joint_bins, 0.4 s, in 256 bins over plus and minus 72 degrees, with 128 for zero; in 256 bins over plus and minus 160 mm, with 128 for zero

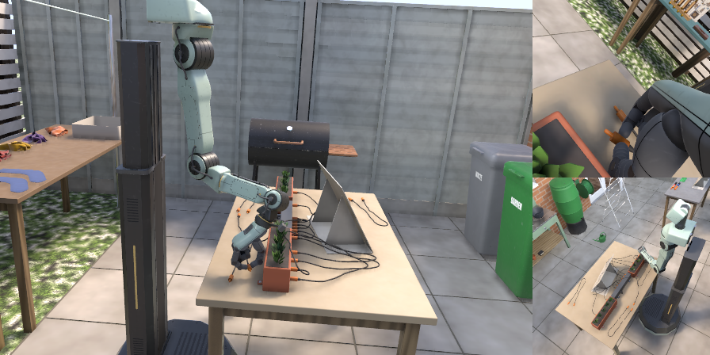R joints 31 2 85 -23 -106 130, 327 -247 39, 12 3 -99, -95 -28 -12, 1, tips 21 41 129, 24 68 131, 8 54 76, -13 51 67. Torso joints 832. Base. Camera 420 -1628 803, -3 95 -30, 100 5 5

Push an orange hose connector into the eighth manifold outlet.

122 118 156 119 125 93 1 128 128 128 128 128 128 128 128 128 128 128 128 128 128 128 128
